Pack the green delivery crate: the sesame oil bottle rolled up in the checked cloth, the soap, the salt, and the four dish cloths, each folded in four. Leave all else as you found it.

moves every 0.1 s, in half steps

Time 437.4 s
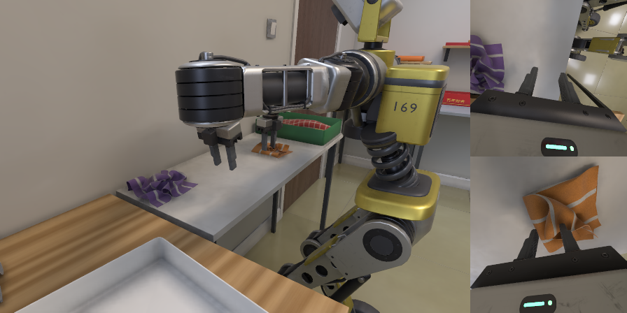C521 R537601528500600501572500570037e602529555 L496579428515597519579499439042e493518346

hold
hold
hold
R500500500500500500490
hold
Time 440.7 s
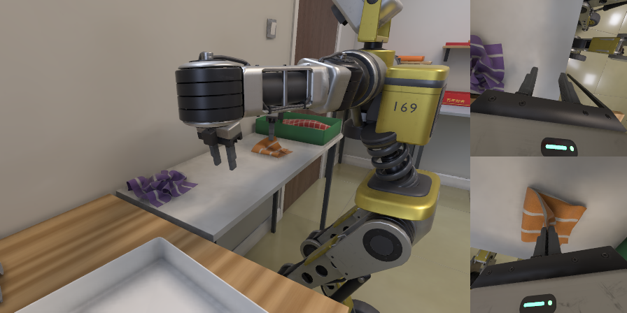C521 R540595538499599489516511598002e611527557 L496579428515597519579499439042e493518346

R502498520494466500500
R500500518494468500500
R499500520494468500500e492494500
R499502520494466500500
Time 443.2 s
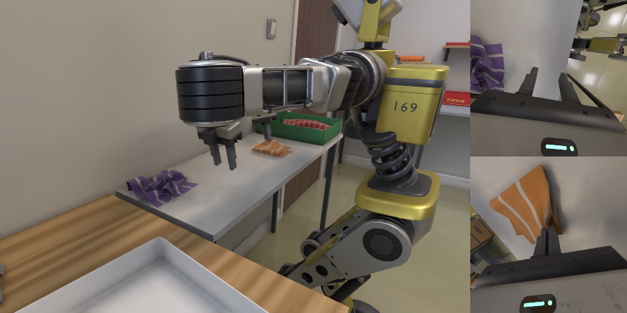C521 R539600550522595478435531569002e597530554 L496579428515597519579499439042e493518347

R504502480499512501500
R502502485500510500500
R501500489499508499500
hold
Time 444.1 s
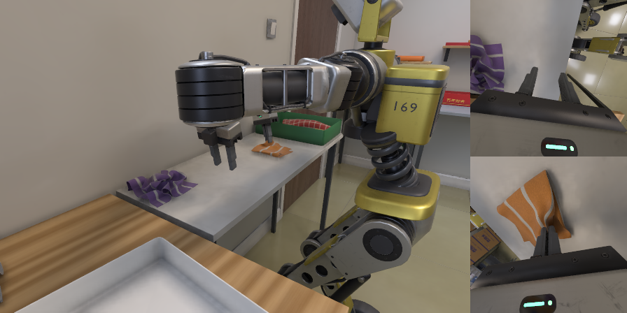C521 R540600546519595476441531575002e599531554 L496579428515597519579499439042e493518347

R496498498501504501519
R493494504
R491490508504500502508
R493482504507504505500
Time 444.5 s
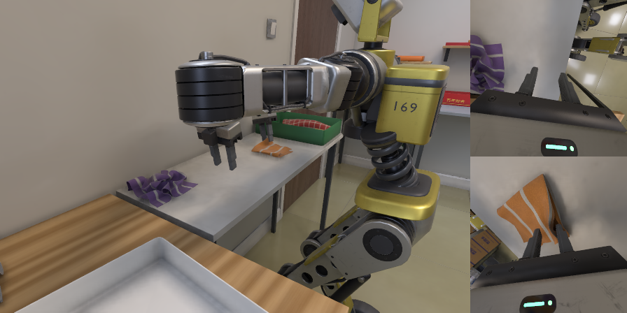C521 R538599547517596478442528576029e599530554 L496579428515597519579499439042e493518347

R494474500508508506506
R494470500509512508500
R493470498511516506500
R493476493510520505500
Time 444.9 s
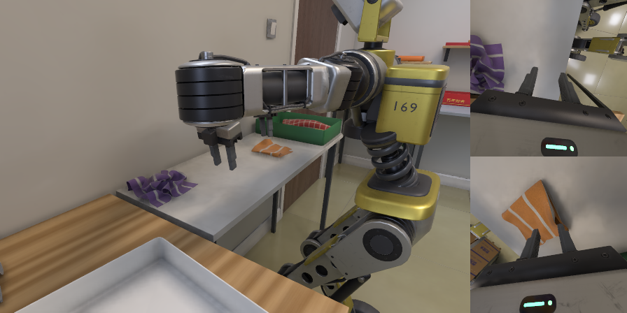C521 R537593547510598483449520584035e602527555 L496579428515597519579499439042e493518347

R495484491510524505504
R496486490507528505500
R497486484507532505500e511484503
R500490482508536503500
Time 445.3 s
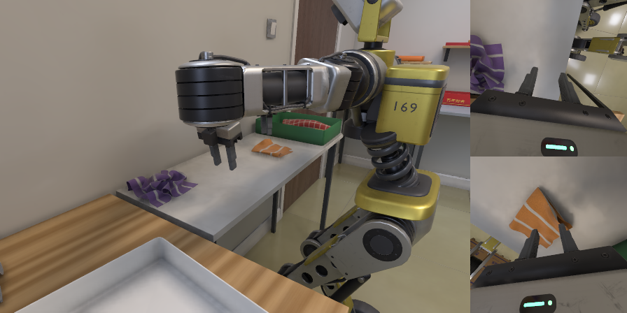C521 R536590544504599488468513594039e604525556 L496579428515597519579499439042e493518347

R500492482507538502505
R500494482506538500500
R500494479506538500500
R500496479506536500500
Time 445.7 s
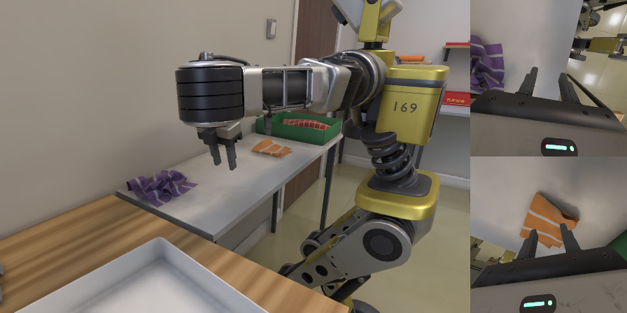C521 R536588539500600492495508600044e606523556 L496579428515597519579499439042e493518347

R498498480506536500500
R498500480504534499500
R498502480504534499500
R500504479504534499500
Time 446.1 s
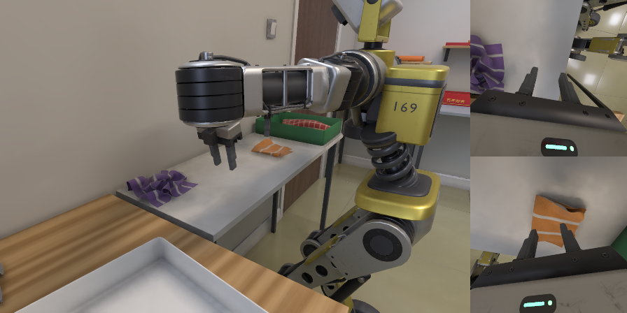C521 R536588535499600496521504598044e605523556 L496579428515597519579499439042e493518347

R500504479504534499500
R500506479504534499500
R500508482504534499500
R500510479501534499500
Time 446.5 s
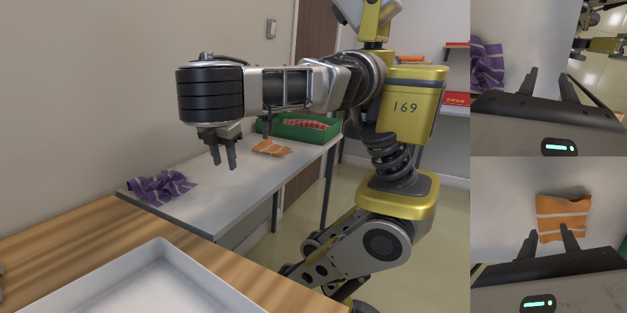C521 R535590531499600499545501589044e603524556 L496579428515597519579499439042e493518346

R500512479501534499500
R500510482501528499500
R501508486501520499500
hold
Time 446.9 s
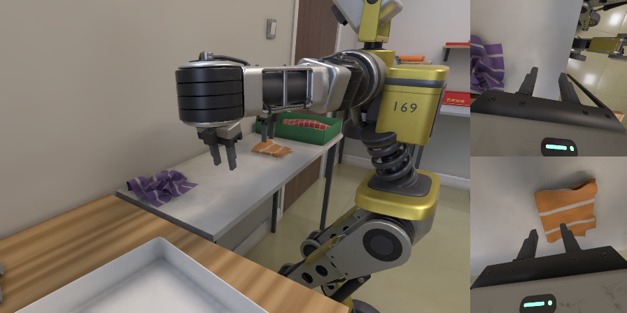C521 R535592528500600500560500580044e601525555 L496579428515597519579499439042e493518346

hold
R500500500500500500500
hold
R500502500
R499508501
R499518501
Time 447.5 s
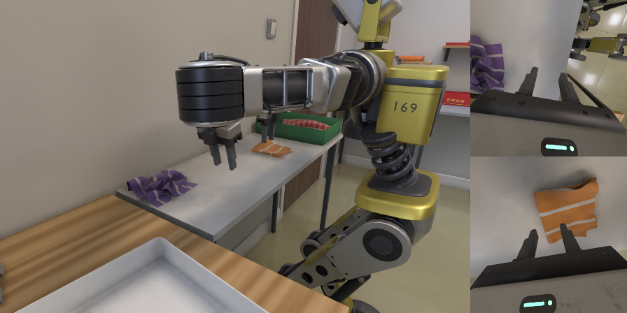C521 R535593527500600500561500579044e601525555 L496579428515597519579499439042e493518346

R499528499500502500500
R499536499
R497538500500502500500
R499538501500502500500
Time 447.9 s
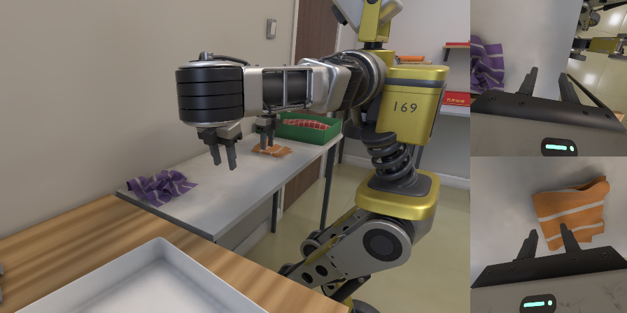C521 R535601527500600500562500578044e600529555 L496579428515597519579499439042e493518346

R500532500e495510497
R500522500500502500500e496502498
R500510500
R500504500
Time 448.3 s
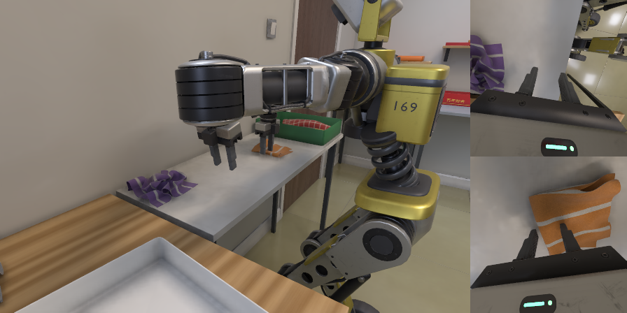C521 R535605527500600500563500578044e599530554 L496579428515597519579499439042e493518347

hold
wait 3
R500502500
R500504500
R500504500
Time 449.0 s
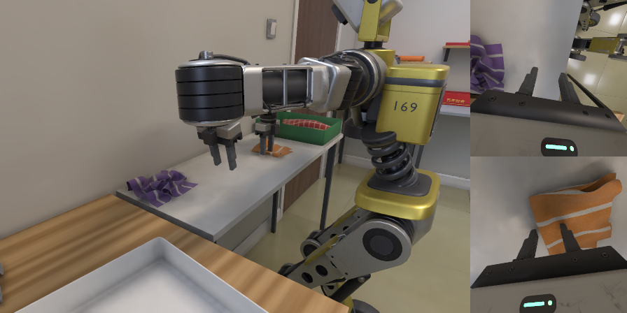C521 R535605527500600500563500578044e599530554 L496579428515597519579499439042e493518347

R500504500
hold
R500504500500500500496
R501504501
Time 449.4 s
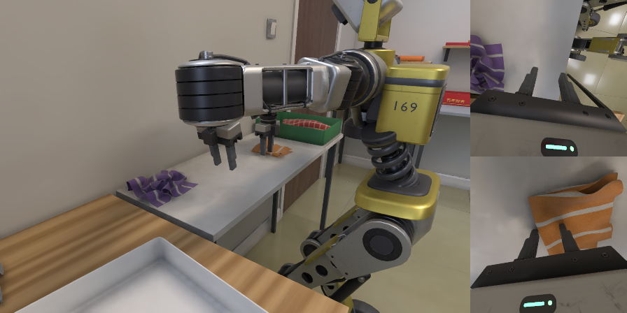C521 R535606527500600500563500578041e599531554 L496579428515597519579499439042e493518347

R503504503500500500493
R504504504
R504504504500500500492
R504504504
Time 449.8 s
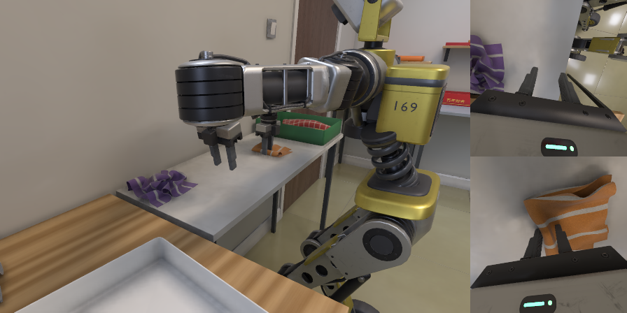C521 R536606528500600500563500578026e599531554 L496579428515597519579499439042e493518347

R504506504500500500495
R505506506
R505506506500500500493
R505506506
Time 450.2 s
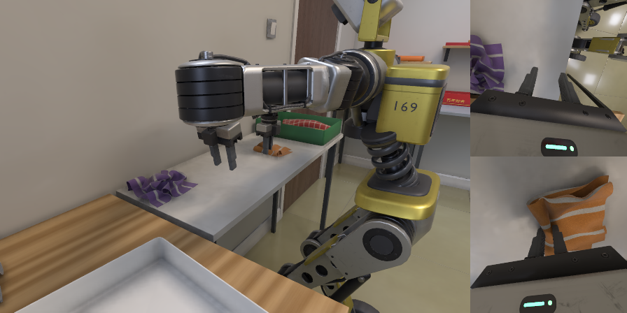C521 R536606529500600500563500578016e600531555 L496579428515597519579499439042e493518346

R505506506500500500493
R505506506
R507506507500500500496
R507506507
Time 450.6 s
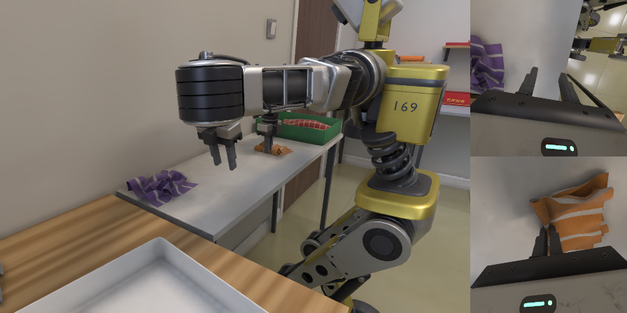C521 R537606530499600500563500578006e601531555 L496579428515597519579499439042e493518347

R507506507
R505506506
R505506506
hold
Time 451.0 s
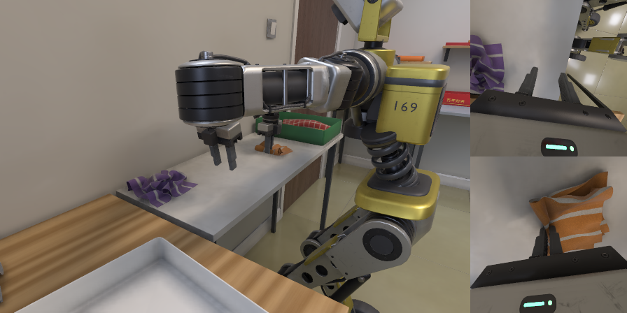C521 R537606531499600500563500578006e602530555 L496579428515597519579499439042e493518347

R504504504
hold
R503504503499500499490
hold
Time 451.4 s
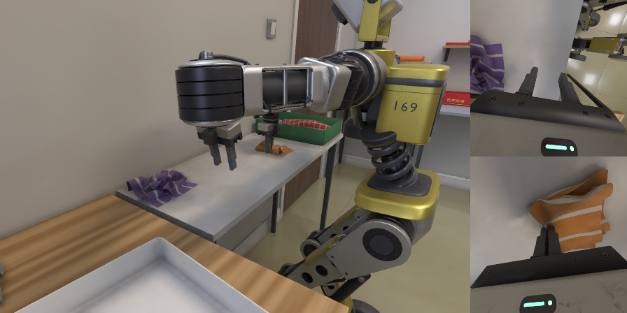C521 R538606531500600500563500578003e603530555 L496579428515597519579499439042e493518347

hold
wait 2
R501498501501500499500
R503494503503500497500
R503484503506500498500
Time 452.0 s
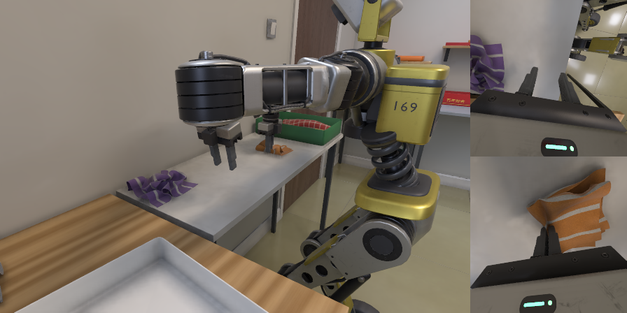C521 R538605531501600501563499578003e602530555 L496579428515597519579499439042e493518347

R502476506506500498500
R504470507504500496500
R505468509504500496500
R505462509504502496500
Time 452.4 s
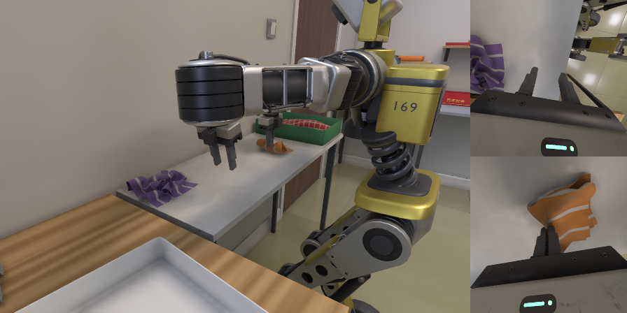C521 R539599533503600505562494578003e602527555 L496579428515597519579499439042e493518347

R508458512504504496500
R509454516504506496500
R512454519504508496500
R510452520504510496500
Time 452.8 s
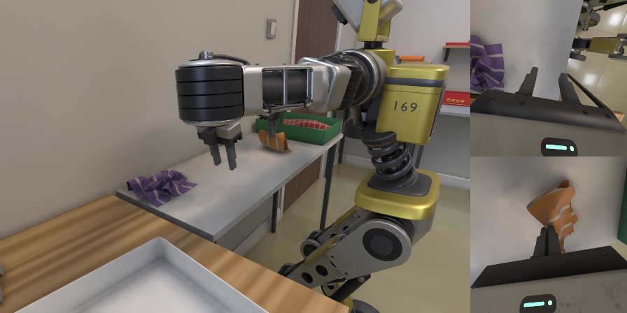C521 R541589536506599508566490574003e604523556 L496579428515597519579499439042e493518347

R510454520503512497500
R507456520500516500500
R507458520499522501500
R503460521496528504500
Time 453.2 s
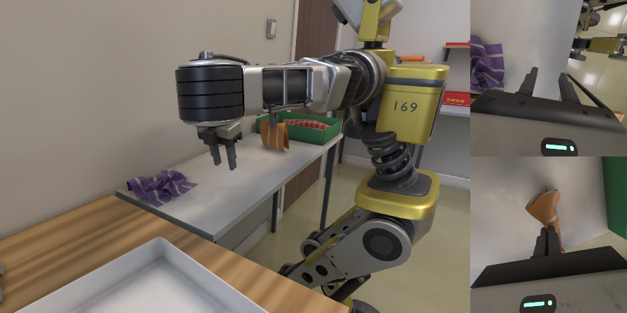C521 R543579541507600507576490565003e608519557 L496579428515597519579499439042e493518347

R502462520495532507500
R500464521495536507500
R499466523495536507500
R500468524495536507500
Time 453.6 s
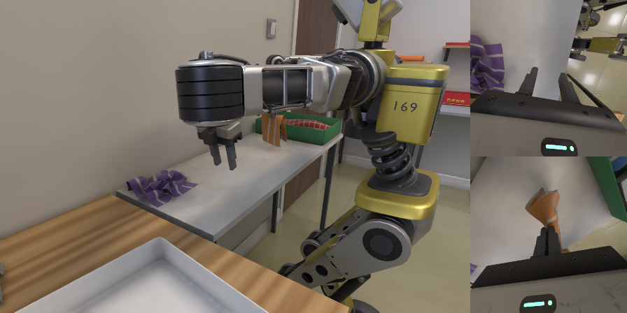C521 R543572545503600502590497543003e612517557 L496579428515597519579499439042e493518347

R503472524497534508500e523488501
R504474526497532508500e521484500
R504476529497532508500e521490500
R503476530497532508500
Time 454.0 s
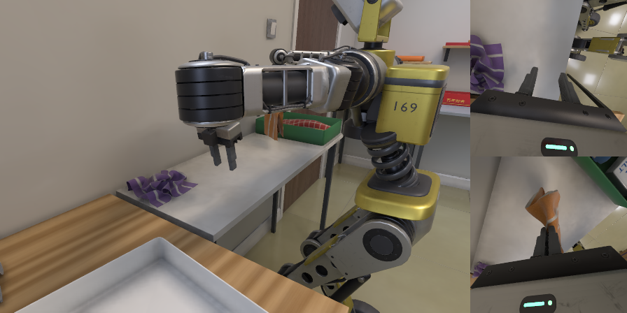C521 R543566551497600499598504520003e617515557 L496579428515597519579499439042e493518347

R502476533498532510500
R504480534501530510500
R505480536501530510500
R505482536501532510500
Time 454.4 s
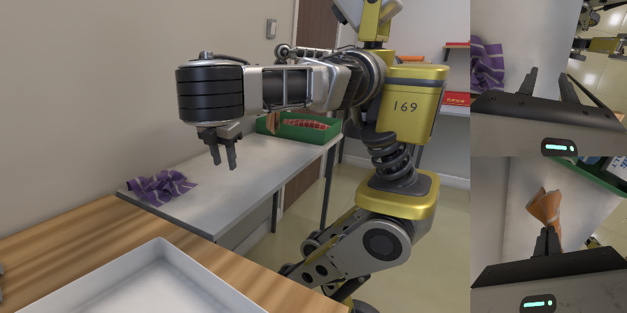C521 R544562557490600500600510501003e621514557 L496579428515597519579499439042e493518347

R505484539502532511500
R505488541502530511500
R506488543501530510500
R506490546501530510500
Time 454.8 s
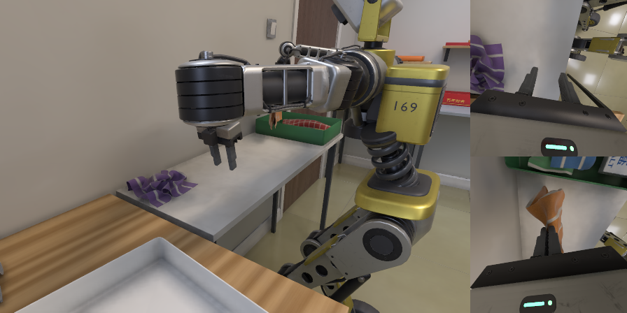C521 R545559566483598504596518478003e626514557 L496579428515597519579499439042e493518347

R507490550504530510500
R507492553505530512500
R507494553504530510500
R505496544504526507500
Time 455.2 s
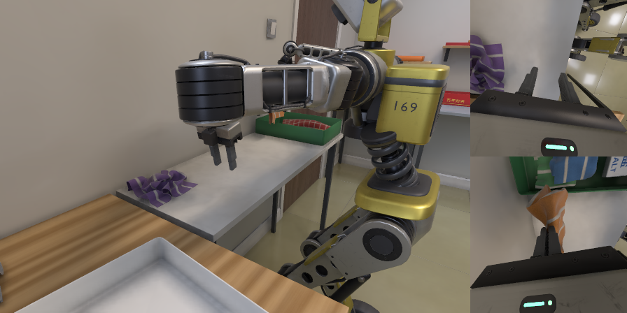C521 R547557577477597511587526458003e629515556 L496579428515597519579499439042e493518347

R505498533504518504500
R503498519503510503500
hold
R500500500
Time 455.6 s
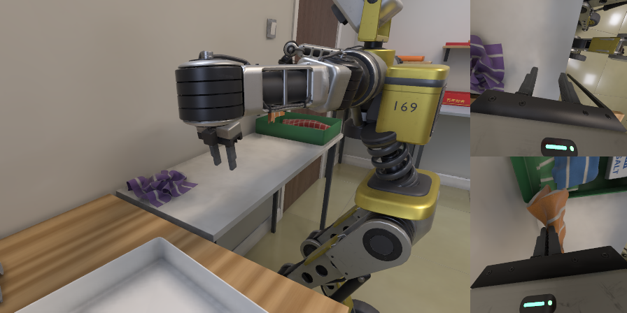C521 R547557582476596515582528451003e630515556 L496579428515597519579499439042e493518347

hold
hold
hold
hold
hold
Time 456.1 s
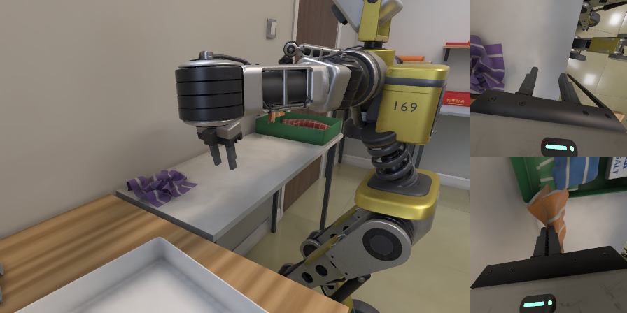C521 R547557582476596515582528451003e630515556 L496579428515597519579499439042e493518347

hold
R501500501
R504498510501502501500
R511496522
R518494535501504504500
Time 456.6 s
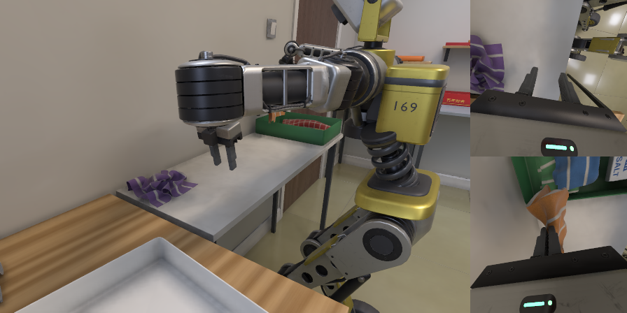C521 R548556584475596515582529451003e631515556 L496579428515597519579499439042e493518347

R521494545502506506500
R522494552504506507500
R521496554504504504500
R522500555504504504500
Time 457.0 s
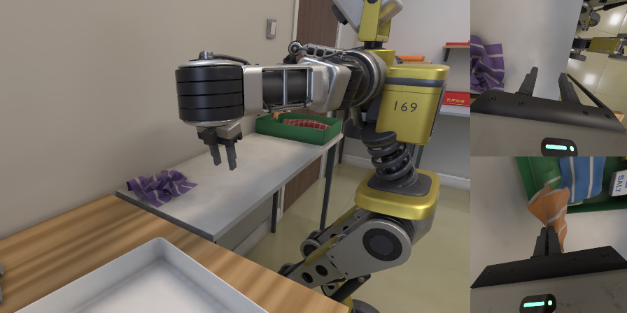C521 R553555594472594518579533448003e634516556 L496579428515597519579499439042e493518347

R521504556504504504500
R521510556503504503500
R517516555503504503500e497500500
R502522544504504504500e493500501
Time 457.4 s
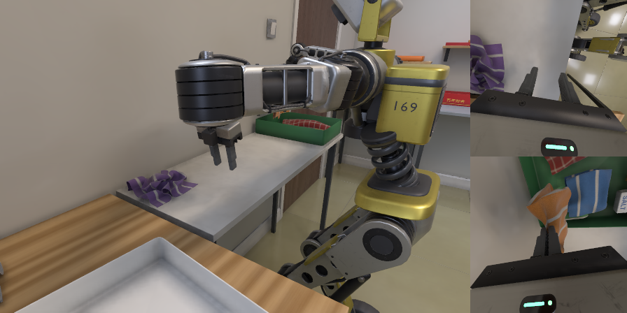C521 R557558606470593521577536447003e634516556 L496579428515597519579499439042e493518347

R485524532505504506500
R473534524507502507500
R470542524508500512500
R470546524509500513500
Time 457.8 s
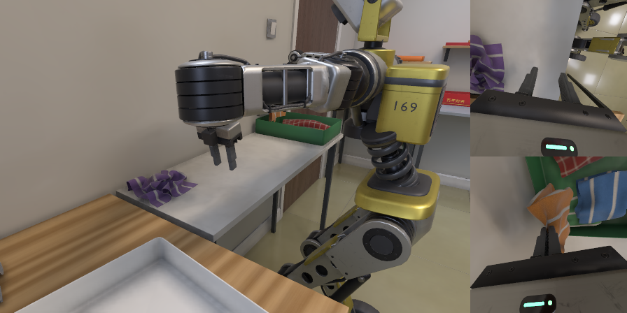C521 R553565612465590525574543448003e630518556 L496579428515597519579499439042e493518346

R473544521509500513500
R479534516506500510500
R485524510505500509500
R491512505
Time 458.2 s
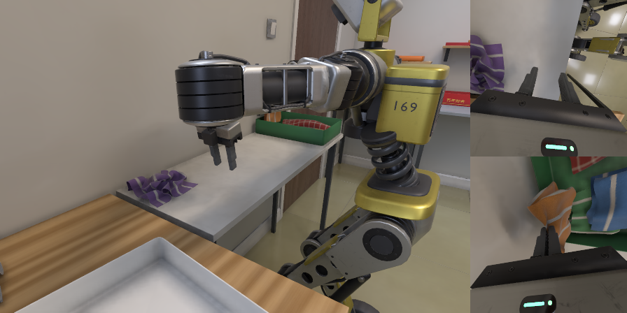C521 R548572616458586529570551450003e629522557 L496579428515597519579499439042e493518347

hold
R500500500
hold
hold
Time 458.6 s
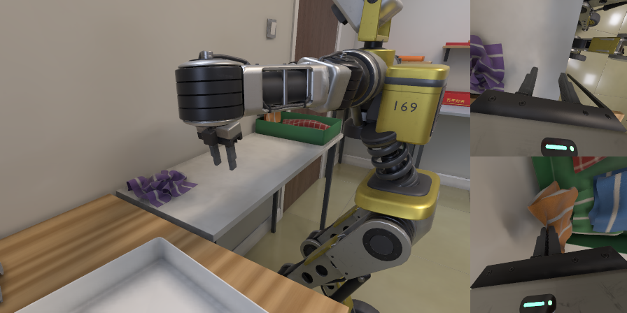C521 R548573616458586530570552451003e629522557 L496579428515597519579499439042e493518347

hold
hold
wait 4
R493502507
R487504512501500501500
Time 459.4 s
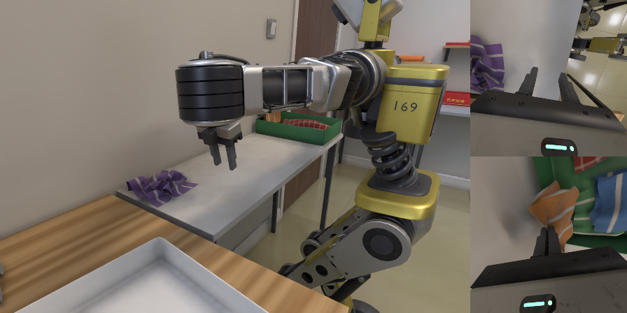C521 R547573617458586530570552451003e628522557 L496579428515597519579499439042e493518347

R488512508503500503500
R497518503504500504500
R507522496
R515524490
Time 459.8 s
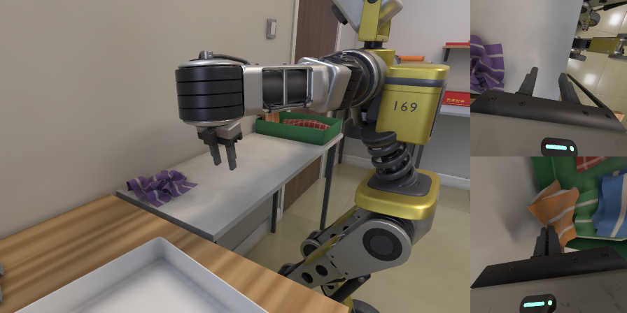C521 R547577617456584531569554452003e628524557 L496579428515597519579499439042e493518347

R521520484
R522516483
R525514483
R525516480
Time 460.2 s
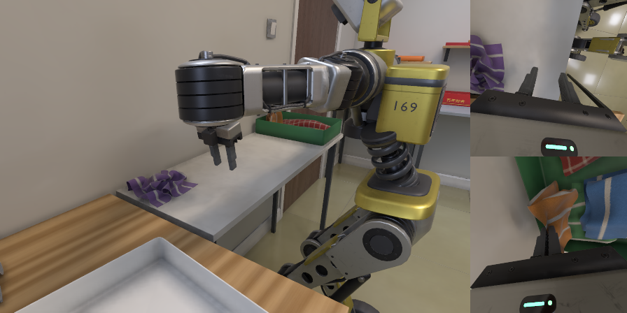C521 R552581614456584531569554452003e634524556 L496579428515597519579499439042e493518347

R524516482
R524516482
R524518482
R522518483499500499500
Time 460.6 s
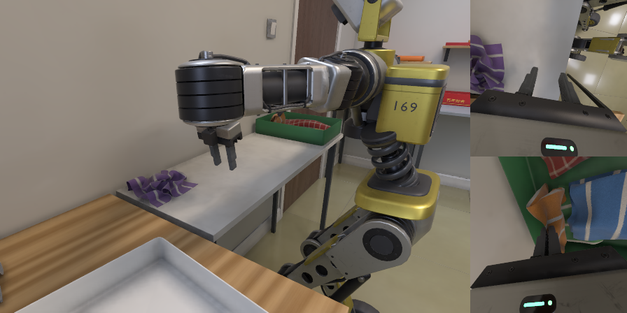C521 R557584610456584531569554452003e640524554 L496579428515597519579499439042e493518347

R524518484
R524518484499500499500
R524518484499500499500
R521518484497500497500
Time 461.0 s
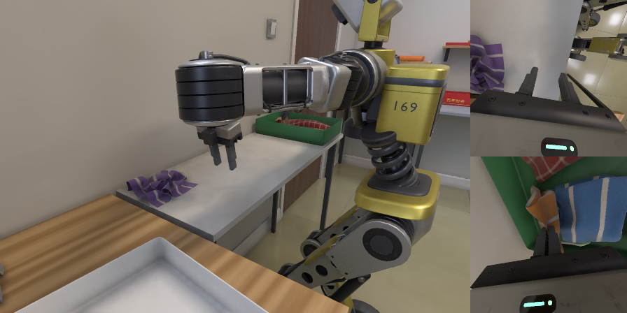C521 R562588606457585530570552451003e644524552 L496579428515597519579499439042e493518347

R521522484
R521522484497500497500
R519518488
R512512492499500499500
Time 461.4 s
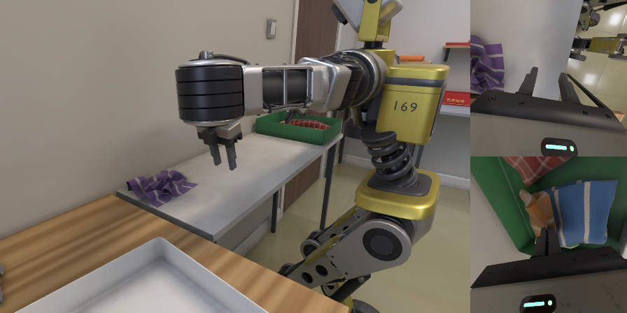C521 R566592604459586529571551450003e647524551 L496579428515597519579499439042e493518347

R506508495
hold
hold
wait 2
R501498499501502501500
